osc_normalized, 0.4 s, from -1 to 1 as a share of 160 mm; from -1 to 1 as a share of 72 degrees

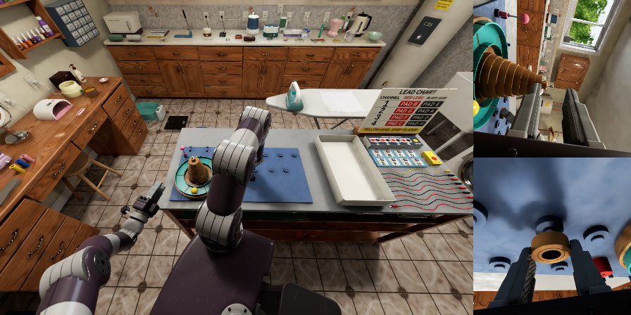R 146 -608 59, 41 -34 -85, 65 76 0, 43. L 407 -282 194, 6 -100 0, 0 0 100, 28. Base. Head -69 52. Camera -32 -75 851, 22 -57 -79, -93 -36 0

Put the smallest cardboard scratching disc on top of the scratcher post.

[0.212, 0.147, 0.458, -0.002, 0.003, 0.050, 0.14, 0.000, 0.000, 0.000, 0.000, 0.000, 0.000, 0.40, 0.000, 0.000, 0.000, 0.000, 0.000]
